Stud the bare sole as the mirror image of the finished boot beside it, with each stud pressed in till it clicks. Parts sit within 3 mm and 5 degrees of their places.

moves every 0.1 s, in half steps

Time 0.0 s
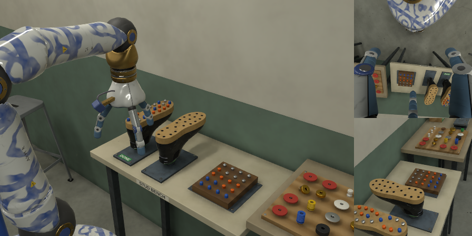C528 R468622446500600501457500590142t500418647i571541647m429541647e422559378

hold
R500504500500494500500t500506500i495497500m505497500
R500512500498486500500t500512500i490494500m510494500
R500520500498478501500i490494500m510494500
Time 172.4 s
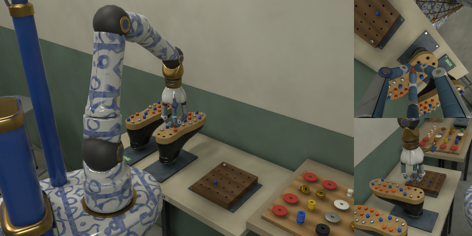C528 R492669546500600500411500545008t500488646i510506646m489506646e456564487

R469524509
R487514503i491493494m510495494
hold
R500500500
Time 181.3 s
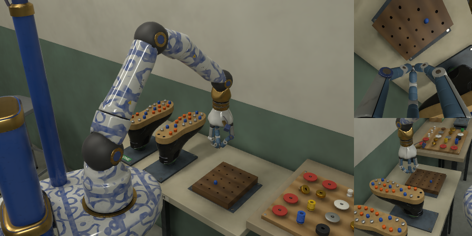C528 R533686540500600500407500536007t500489646i510506646m490506646e480579502

R430422510
R421432512
R413442512
R407454511498498501500
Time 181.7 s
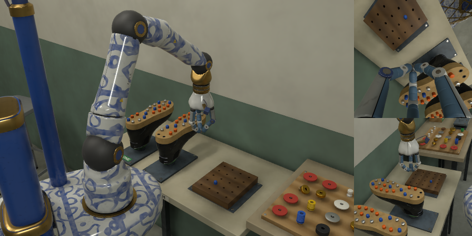C528 R515672542500600500407500536007t500489646i510506646m490506646e466569494

R401466511
R398480515
R396492514
R398502513
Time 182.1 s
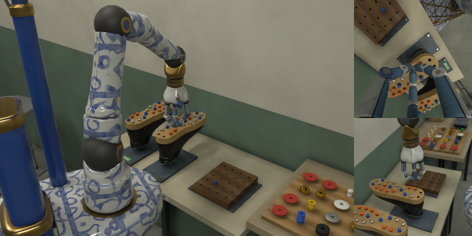C528 R495668545500600500406500535007t500489646i510506646m490506646e457564487

R408510513500500500500
R428514509
R453520505
R477518503
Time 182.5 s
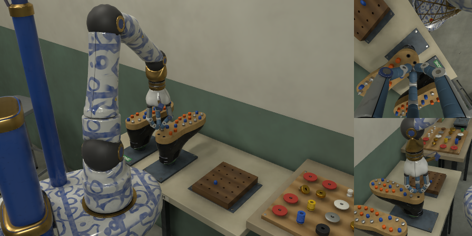C528 R479672547501600500406501535007t500489646i510506646m490506646e452563485

R491508502
R498502500
hold
hold
hold
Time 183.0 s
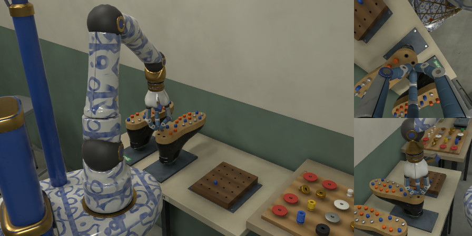C528 R478672547500600500406500535007t500489646i510506646m490506646e452563486

R500512500
R500522500
R500522500
R500516498
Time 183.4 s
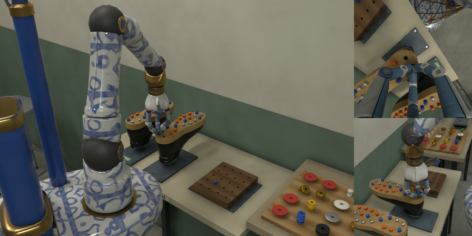C528 R478677547500600500406500535007t500489646i510506646m490506646e453564488

R500510498
hold
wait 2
Rt500516491i479488485m520488486
R500500500t500527482i467481471m532482472
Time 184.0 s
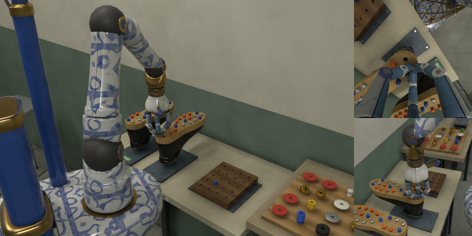C528 R478677547500600500406500535006t500489646i510506646m490506646e453564489

R500506500t500532476i462478461m537478462
R500514500
R500526500t500524483i468482470m531482471
R500532500t500520486i470483473m529483474
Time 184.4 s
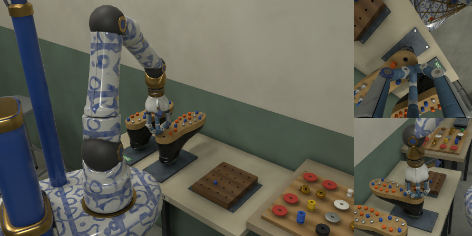C528 R478678547500600501406500535000t500494643i508505645m492505644e453564489

R500534500
hold
hold
R500516500t500511494i483490489m516491489
R500502500t500501500i499500500m501500500
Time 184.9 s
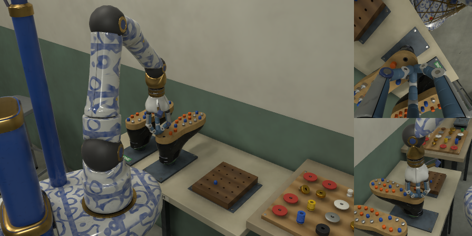C528 R478678547500600501406500535000t500494643i508504645m492505644e453564489

R500498500t500499500i501500500m499500500
R500496500t500499500i501501500m498501500
R500488500t500498499i502501499
R502476499t500498500m498501500
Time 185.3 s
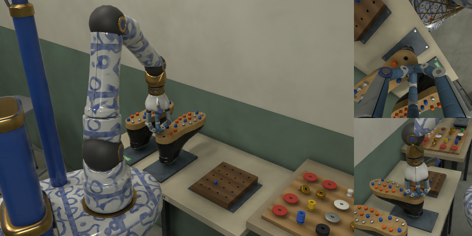C528 R478675547500600500406500535004t500491643i509506645m491506644e453564488

R517466490500502500500t500495501i504502501m496502501
R536464478t500494502i505502501m496503501
R559474461500502500500t500494503i504502502m496502502
R576486450500504500500t500495502i503502501m497502501
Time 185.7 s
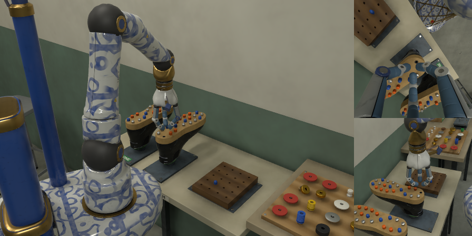C528 R486669542500600500407500536014t500486645i513507646m487508645e454562482

R581500445e512498493
R581510445498504500500
R578524449498504500500
R576536448500504500500i501500500
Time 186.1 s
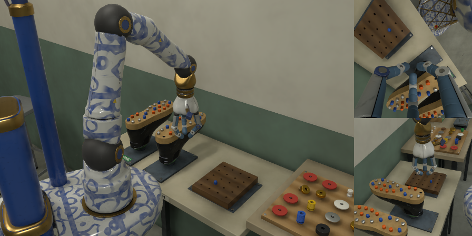C528 R505672529499600500408499539018t500483646i515509646m485509646e458562482

R573546452500504500500
R569552453500504498500
R564558456500504498500t500499500
R559564459499504498500
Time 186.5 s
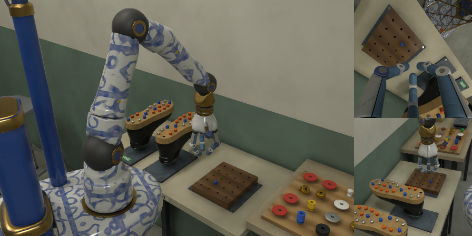C528 R520684518499600500409499542019t500482646i516509646m485509646e468566487

R554572464499504498500
R546578470500504500500
R532574479e552538531
R517566488500502498500
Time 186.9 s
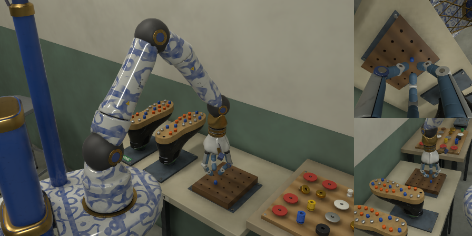C528 R529701512499600499410499544020t500482646i516509646m485509646e481574494

R505554495
R500542498
R500528500
R500518500
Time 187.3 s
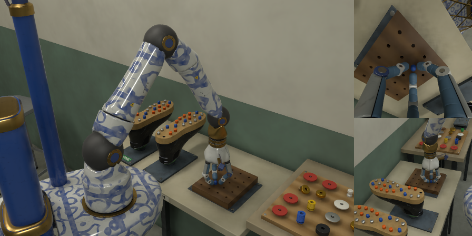C528 R530709512500600499410500545020t500482646i516509646m485509646e486579498

R500508500
hold
Rm499500501
hold
Rt500502500i498499500m501499500
Rt500504500i496498500m504498500
hold
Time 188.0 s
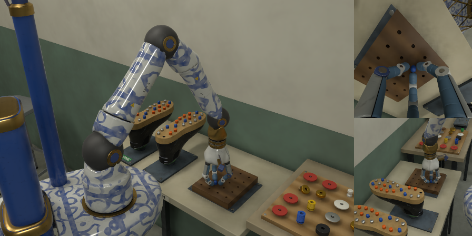C528 R530710512500600500411500545017t500483646i514508646m486508646e487580498

Rt500504500i496498500m504498500
Rt500504500i496498500m504498500
Rt500504500i496498500m504497500
Rt500499500i499500500m501499500
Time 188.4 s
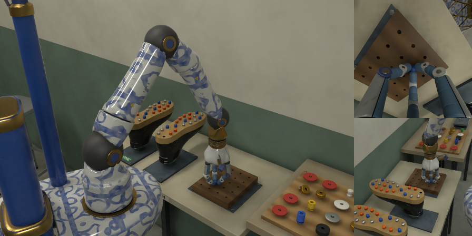C528 R530710512500600500411500545009t500487647i511506647m489506647e487580498

Rt500503498i495497497m505497497
Rt500506496i491495494m509495494
Rt500509496i489494493m511494493
Rt500508496
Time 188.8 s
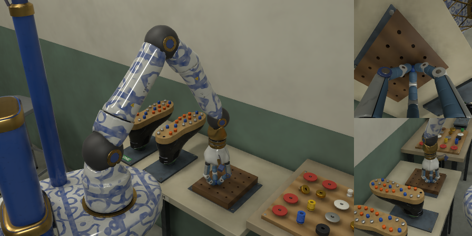C528 R530710512500600500411500545007t500488646i510506646m490506646e487580498

R500492500
R500482500t500507497
R500468500
R498456500
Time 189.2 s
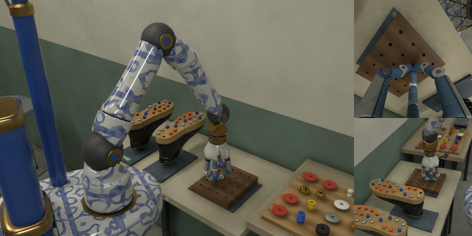C528 R530705512500600500411500545007t500488646i510506646m490506646e485578497

R493442502
R486432509
R473426518
R458426529e437466479
